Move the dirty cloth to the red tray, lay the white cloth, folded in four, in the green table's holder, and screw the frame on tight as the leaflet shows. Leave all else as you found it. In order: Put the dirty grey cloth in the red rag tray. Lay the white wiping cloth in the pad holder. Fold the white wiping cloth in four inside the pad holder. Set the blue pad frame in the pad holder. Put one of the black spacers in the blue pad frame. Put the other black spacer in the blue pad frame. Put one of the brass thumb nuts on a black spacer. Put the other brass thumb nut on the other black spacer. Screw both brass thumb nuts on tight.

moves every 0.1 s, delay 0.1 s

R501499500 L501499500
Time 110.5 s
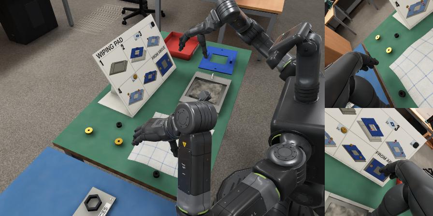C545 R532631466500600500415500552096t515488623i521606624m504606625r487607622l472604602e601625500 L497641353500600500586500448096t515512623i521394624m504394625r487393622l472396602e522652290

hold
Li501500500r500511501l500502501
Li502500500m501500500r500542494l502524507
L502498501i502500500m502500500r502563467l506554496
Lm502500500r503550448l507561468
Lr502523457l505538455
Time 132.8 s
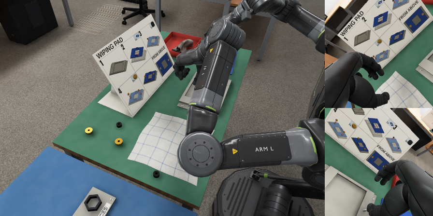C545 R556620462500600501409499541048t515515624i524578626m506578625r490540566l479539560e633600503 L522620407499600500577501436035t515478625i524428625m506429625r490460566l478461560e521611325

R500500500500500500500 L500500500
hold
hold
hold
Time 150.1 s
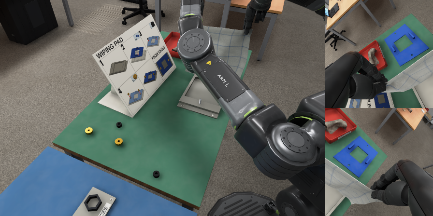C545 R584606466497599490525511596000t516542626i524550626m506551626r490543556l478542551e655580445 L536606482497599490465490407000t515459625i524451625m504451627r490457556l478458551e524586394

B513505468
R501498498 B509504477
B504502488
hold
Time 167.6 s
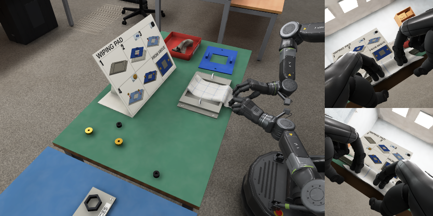C545 R589683452424565498435425510026t515526624i524567625m507568626r490540566l479539560e663637519 L581683434452565558551575458026t515474625i523433625m506433625r490460566l478461560e612657318

hold
R501499501t500504500i500495500m499494500 L502499500t500494500i500504500m500504500
R502499500 L503499499
R503498500t500504500i500495500m500493499 L503498499t500494500i500504500m500505500
R504498500t500503501i500494500m500497499 L503498499t500495500i500504501m500506500
R503497500t500503501i500494500 L503497498t500495499i500504500m500506499
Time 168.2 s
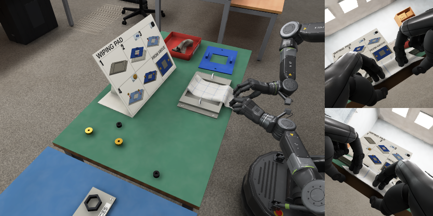C545 R590682452424565498435425510019t515530624i524563626m507565626r490540566l479539560e663637520 L582682434452565558551575458017t515468625i524437625m506435626r490460566l478461560e612657318

R503495499t500504500i500493499 L503496498t500495500i500505500m500507499e497496498
R503494499t500506499i499492499 L502495498t500496500i500507500m500507499
R502495500t500506499i499493499 L501495499t500497500i500506500m500506499
R501496500i500495500 L501495499t500496500i500507500m500506500
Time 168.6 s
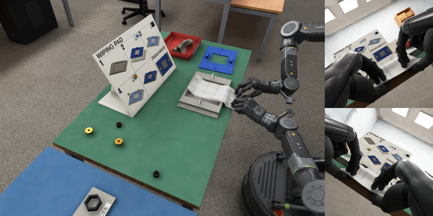C545 R591681452424565498435425510009t515536624i524556625m506564626r490540566l479539560e663637520 L583681433452565558551575458005t515462625i524443626m506441626r490460566l478461560e612656317

R501497500t499503500i500495500 L501495499t500496500i500507499m500506500
R501498500t499503501i500495500 Lt500496500i500507499m500506500
Ri500494499 Lt500494499i500507498m500506499
Rt500505500 Lt500493499m500507499
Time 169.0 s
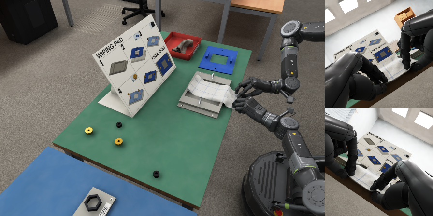C545 R591680452424565498435425510004t515539625i524551626m506564626r490540566l479539560e664636521 L583680433452565558551575458000t515461625i525448626m507447626r490460566l478461560e612655316

Rt500507499 Lt500494498i498504499m499504498
Rt500508499 Lt501487495i497507497m499506496r500500498l500500498
R501499500t501506498m500498499 Lt501480493i496510496m498510495r500500497l501500497
Rt502510496i497492497m500495498r500500498l500500499 Lt502479492i496510496m499510495
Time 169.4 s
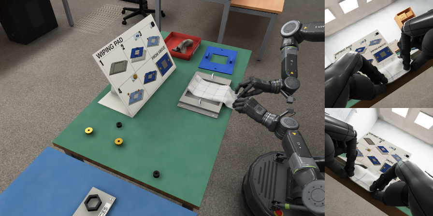C545 R591680452424565498435425510001t514541626i526551626m506564626r490540566l479539560e664636521 L583680433452565558551575458000t515461625i525451625m506449626r490460565l478461559e612655316

Rt502518494i496489496m500490497r500500497l501500497 Lr500500497l501499497
Rt503519493i495489495r500500497 Lr500500497
Rr500500497l501501497 Ll500500498
Rr500500497 Lr500500497l500500498
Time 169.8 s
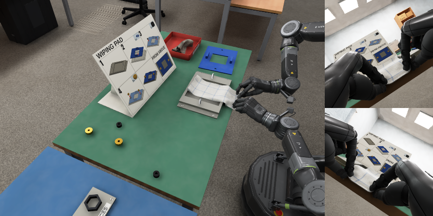C545 R591680452424565498435425510000t514545625i526551626m507558624r490540563l479539557e664636520 L583680433452565558551575458000t514461625i523451625m506450626r490460561l479460555e612655317

Rt503516494r500500497l500500498 Ll500500498
Ri496487495r500500497l500500498 Lr500499497l500499498
Rl500500498 Ll500499498
R503498499500499500500r500501497l500501498e498497500 L503499498500499500500
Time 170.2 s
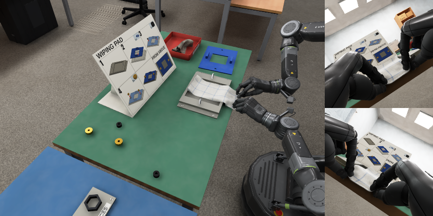C545 R591680452424565498435425510000t514545624i526552626m507558624r490540559l479540554e664636520 L583680433452565558551575458000t514461625i523451625m507450626r490460558l479460553e612655317

R505497496500498500500l500501498 L507497495500498500500r500499499l500499499
R507496494500497500500 L509496493500497500500l500499499
R507496495500497500500r500501499l500501499 L509496493500497500500r499499499
R505497497l500501499 L506497495r499499499
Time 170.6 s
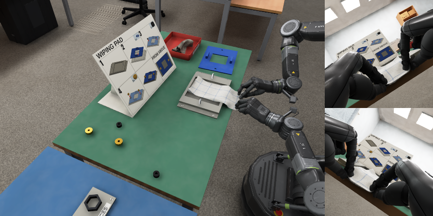C545 R593679450425565495434425508000t514545624i526551626m507558624r490541557l478541552e663636521 L585679431450565557553575460000t514461625i523451625m507450626r490459557l478458551e613656316

Rr499501499
Rr499501499 Lr500499499
Rr500502499
Rm499495498r500501500
Rt502510496i497493497m499498499r500500501l501499501
R502499500t502494500i499506500m500506500r500497503l501498503
Rt502480500i498517500m500512501r500498505l501497506
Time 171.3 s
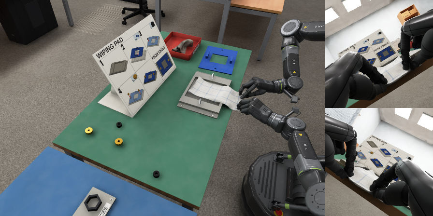C545 R594679449425565495434425508000t514545624i526551626m506558624r490543556l478542551e664636521 L586679430449565556553575460000t514461625i523451625m507450626r490457556l478458551e614656315

Rt502477500i498519499m500513501r500499505l500499505
Rt500482500i499515499m500508501r500500503l500499503
Rt500492499i499506499r500500502l500500502
Rt500498500r500500502
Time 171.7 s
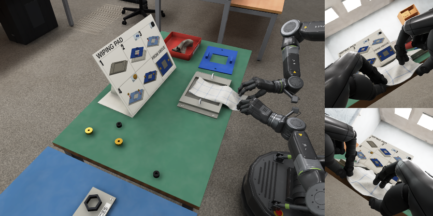C545 R594679449425565495434425508031t515524624i524570625m506571625r490540562l478539557e664636521 L586679430449565556553575460000t514461625i523451625m507450626r490457556l478458551e614656315

Rr500500502l501500502
R501500500r500500502
R502500500r500500502l500500501
R503501500
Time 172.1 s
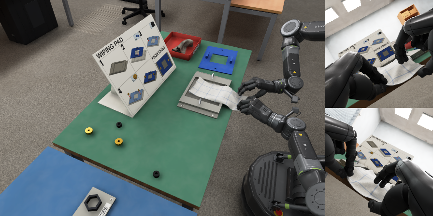C545 R594679449425565495434425508034t515522624i523571625m506571625r490540565l479539559e664636521 L586679430449565556553575460000t514461625i523451625m507450626r490457556l478458551e614656315

R503500500r500500501
R503500500
R503501500
R503501500
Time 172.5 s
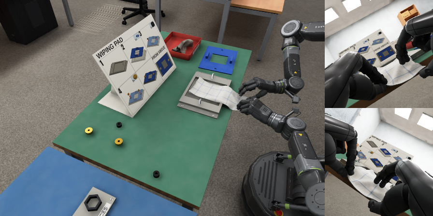C545 R595679449425565495434425508034t515522624i523571625m506571625r490540566l478539559e664636521 L586679430449565556553575460000t514461625i523451625m507450626r490457556l478458551e614656315

R502501500
R502501500
R502502500
R502501500
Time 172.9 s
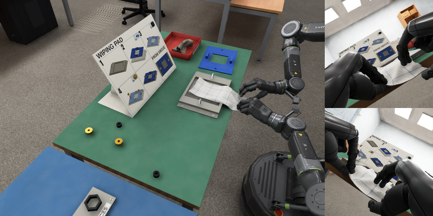C545 R596680449425565495434425508034t515522624i523571625m506571625r490540566l478539559e665637521 L586679430449565556553575460000t514461625i523451625m507450626r490457556l478458551e614656315

R502501500
hold
hold
hold
R502501498t500496500i500504501m500504500
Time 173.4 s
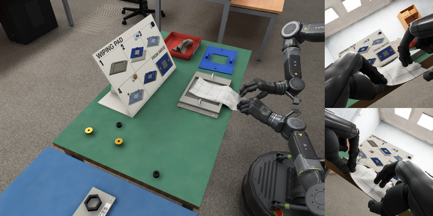C545 R596681449425565495434425508034t515522624i523571625m506571625r490540566l478539559e665637521 L586679430449565556553575460000t514461625i523451625m507450626r490457556l478458551e614656315

R503504497
R501506497e497502497
R497506499e495501496
R493504500
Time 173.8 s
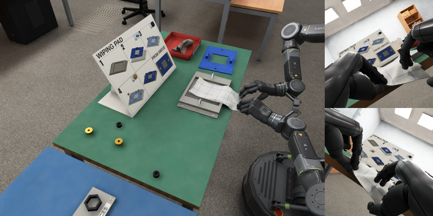C545 R597683448425565495434425508042t515518624i523575626m506575625r490540566l478539559e665639520 L586679430449565556553575460000t514461625i523451625m507450626r490457556l478458551e614656315

R490501502
R488497504
R487496505
R488494506
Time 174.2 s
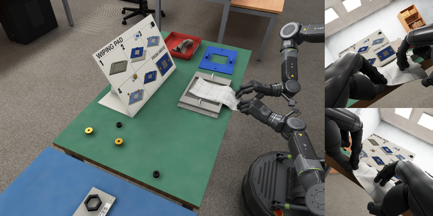C545 R592683449425565495434425508042t515518624i523575626m506575625r490540566l478539559e663638519 L586679430449565556553575460000t514461625i523451625m507450626r490457556l478458551e614656315

R489493506e496491502
R491494505
R494496502
R497497501
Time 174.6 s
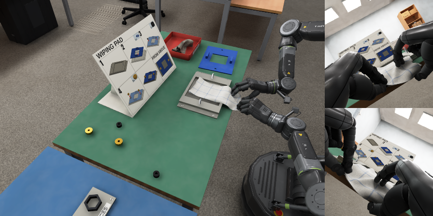C545 R587681451425565495434425508042t515518624i523575626m506575625r490540566l478539559e662635520 L586679430449565556553575460000t514461625i523451625m507450626r490457556l478458551e614656315

hold
hold
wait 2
R503498499t500496500i500505500m500505500 L501498500
R505497498t500494500i500507500m500507500 L501496500
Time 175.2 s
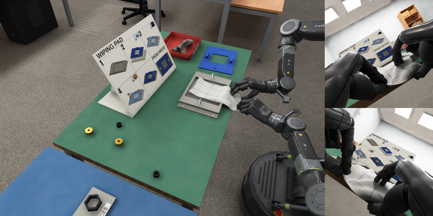C545 R587681451425565495434425508042t515518624i523575626m506575625r490540566l478539559e662635520 L586679430449565556553575460000t514461625i523451625m507450626r490457556l478458551e614656315

R506496498t500494500 L501494500
R506497497 L501493500
R505498497 L500493501
R505499497 L500493501
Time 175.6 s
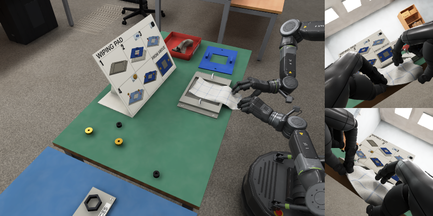C545 R589680450425565495434425508055t515512624i523582626m506582625r490540566l478539559e662635520 L586676430449565556553575460000t514461625i523451625m507450626r490457556l478458551e613655315

R504501498 L501494500
R503503499 L501494500
R502503500 L500494500
R500502500
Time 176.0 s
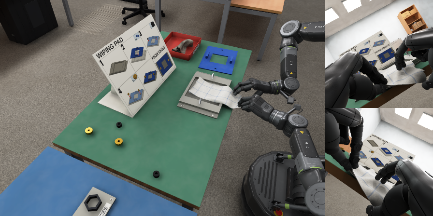C545 R591681450425565495434425508055t515512624i523582626m506582625r490540566l478539559e663636520 L586674430449565556553575460000t514461625i523451625m507450626r490457556l478458551e613655315

R500501500 L501498500
hold
L501499500
hold
R501499500500499500500
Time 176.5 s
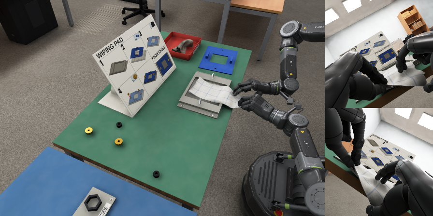C545 R590681450425565495434425508055t515512624i523582626m506582625r490540566l478539559e663637520 L586674430449565556553575460000t514461625i523451625m507450626r490457556l478458551e613655315

R501500496500498500500e497497499
R501501492500496500500
R498500490500494500500
R494500492500494500500
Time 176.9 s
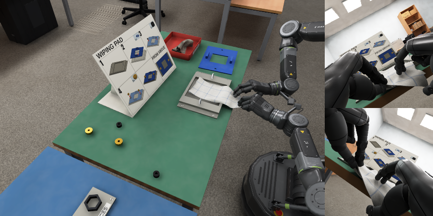C545 R591682447425566491434425505055t515512624i523582626m506582625r490540566l478539559e662636519 L586674430449565556553575460000t514461625i523451625m507450626r490457556l478458551e613655315

R490498496500494500500
R488497499500495500500
R489496502
R491496503e496494501
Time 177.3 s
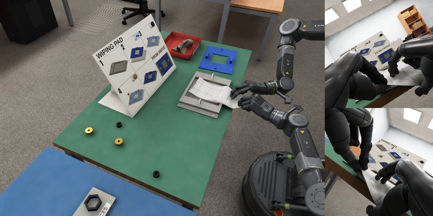C545 R586682445426566486434425499055t515512624i523582626m506582625r490540566l478539559e660634520 L586674430449565556553575460000t514461625i523451625m507450626r490457556l478458551e613655315

R495494504e497493502
R499493503
R502492504500502501500
R503491505500503501500
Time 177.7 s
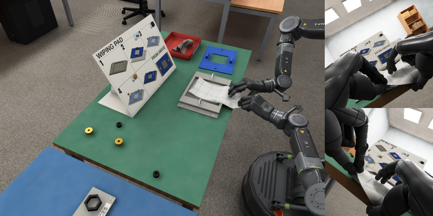C545 R584679447426566486434425500055t515512624i523582626m506582625r490540566l478539559e659631520 L586674430449565556553575460000t514461625i523451625m507450626r490457556l478458551e613655315

R504491506500504500500
R504491507500505500500
R503491507500505500500
R503491505500505500500
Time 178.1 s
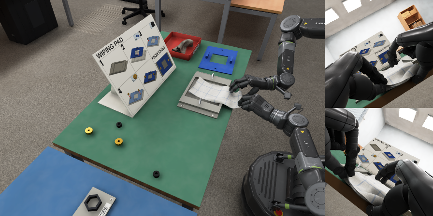C545 R585676450425565490434425504055t515512624i523582626m506582625r490540566l478539559e661631522 L586674430449565556553575460000t514461625i523451625m507450626r490457556l478458551e613655315

R502491504500504500500
R502493503e498495500
R501495502500501500500e498496500
hold
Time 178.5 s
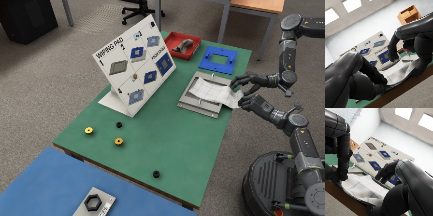C545 R586673452425565494434425507055t515512624i523582626m506582625r490540566l478539559e661630522 L586674430449565556553575460000t514461625i523451625m507450626r490457556l478458551e613655315

R501499500
hold
Rt500505500i500498500m500497500
R501499500t500510500i500492500m500491500
R502498500t500513500i500488500m500488500
R503497499t500511500i500488500m500488500
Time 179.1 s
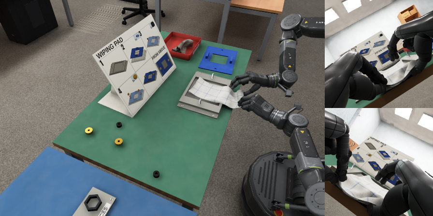C545 R586673452425565494434425507048t515516624i523579626m506579625r490540566l478539559e661629522 L586674430449565556553575460000t514461625i523451625m507450626r490457556l478458551e613655315

R504496499t500503499i500498499m500498499
R504497499t500508498i500495498m500496498r500500498l501501498
R504498499t500502500i500497500m500497500r500500501l501500500
R504499499t500502500i500497500m500498500r500500501
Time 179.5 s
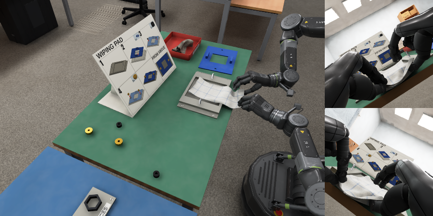C545 R587672451425565494434425507029t515526624i523570625m506570624r490540565l479539559e661629523 L586674430449565556553575460000t514461625i523451625m507450626r490457556l478458551e613655315

R505498499t501506499i500496500m500496500r500500498l500500499
R505498499t500499500i500499500m500500501r499500500l500500501
R504499499t500504499i500498499m500498499r500500499l500500499
R504500500t499496501i500502500m500501500r500500502l500500501
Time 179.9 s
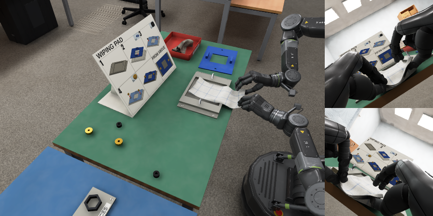C545 R589671451425565494434425507019t516531623i523565625m506565625r490540564l479539558e662630523 L586674430449565556553575460000t514461625i523451625m507450626r490457556l478458551e613655315

R503500500m500501500
Rr500500501
hold
hold
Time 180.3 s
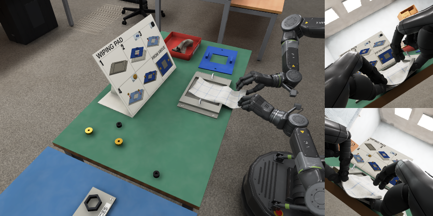C545 R590672451425565494434425507024t515527624i523567625m506566625r490540566l479539559e662630523 L586674430449565556553575460000t514461625i523451625m507450626r490457556l478458551e613655315

R502501499t500493500i500506500m500506500 L501501500
R504503498t500492500i500508500m500508500 L501503500
R505504498 L501505500
R504505498 L500506500
R503507498e498503497 L500506500
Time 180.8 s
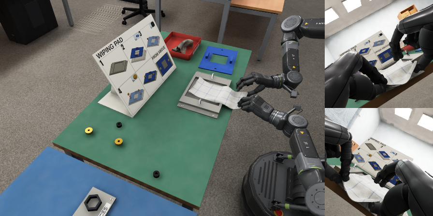C545 R591673450425565494434425507038t515520624i523574625m506573625r490540566l479539559e663631522 L586675430449565556553575460000t514461625i523451625m507450626r490457556l478458551e613655315

R503508498 L501506500
R502508499 L501504500
R502508499 L501502500
R500508500 Le497499501
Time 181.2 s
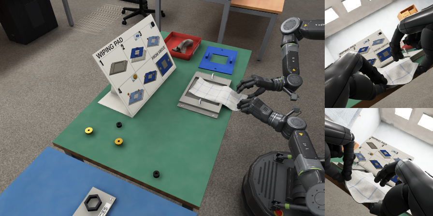C545 R592676449425565494434425507040t515520624i523574625m506574625r490540566l479539559e662633521 L586678430449565556553575460000t514461625i523451625m507450626r490457556l478458551e614656315

R499507501
R496504502 L500499500
R493501503
R492499504
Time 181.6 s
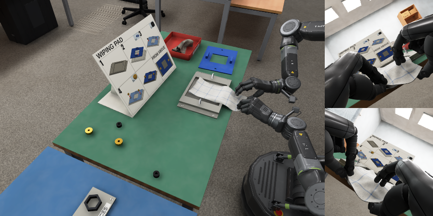C545 R591680450425565494434425507040t515520624i523574625m506574625r490540566l479539559e663635521 L586678430449565556553575460000t514461625i523451625m507450626r490457556l478458551e613656315

R492498504e496494499
R494497503
R496496502
R498495501
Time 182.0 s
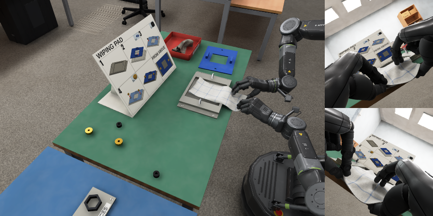C545 R588679451425565494434425507040t515520624i523574625m506574625r490540566l479539559e661633521 L586678430449565556553575460000t514461625i523451625m507450626r490457556l478458551e613656315

R499494501
hold
hold
R501499500
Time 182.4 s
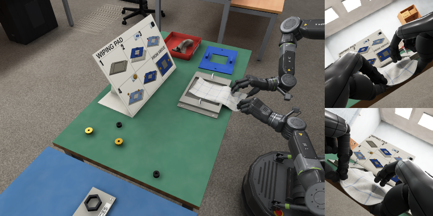C545 R587678451425565494434425507040t515520624i523574625m506574625r490540566l479539559e661632521 L586678430449565556553575460000t514461625i523451625m507450626r490457556l478458551e613656315

hold
Rt500503500i500499500m500498500
R501499500t500505500i500496500m500496500
R502500500m500496500
R503500500t500504500i500496500m500496500
R503500500t500503500i500497500m500496500
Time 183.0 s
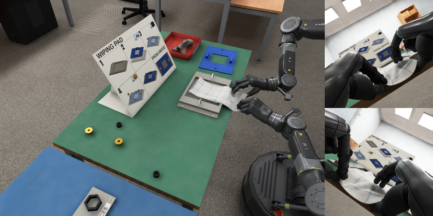C545 R587678451425565494434425507032t515524624i523571625m506570625r490540566l479539559e662632521 L586678430449565556553575460000t514461625i523451625m507450626r490457556l478458551e613656315

R503500499t500503500i500497500m500496500
R503500499t500503500i500497500m500496500
R503500499t500504500i500497500m500496500
R502500500t500504500i500497500m500496500
